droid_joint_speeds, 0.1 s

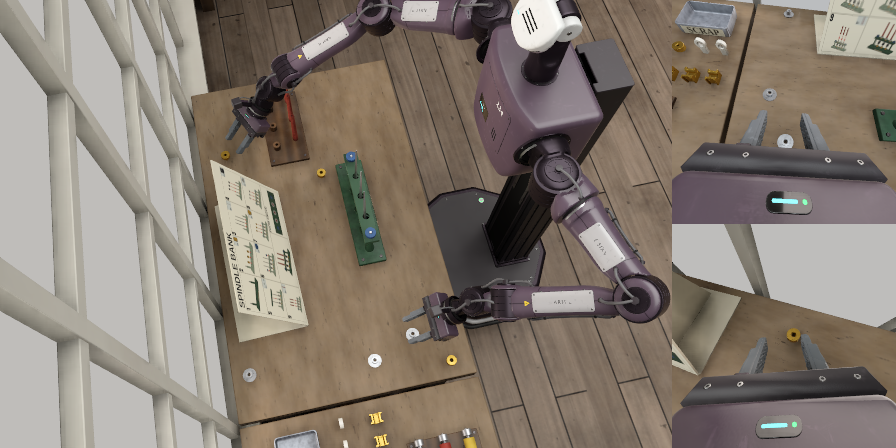R joints 74 33 -103 45 -20 10 -93, 770 -265 78, 64 28 -71, 40 -91 0, 48. L joints 84 109 -126 128 -4 -23 -99, 409 398 112, 71 0 -70, 0 -100 0, 48. Torso joints 771. Base. Camera 646 771 1744, -6 -39 -92, -98 21 -2

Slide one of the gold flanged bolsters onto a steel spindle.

[-0.02, -0.08, -0.01, -0.14, 0.00, 0.06, 0.00, 0.56, 0.01, -0.06, 0.00, -0.04, -0.02, -0.01, 0.04, 0.57, 0.000, 0.035, 0.000, 0.00]
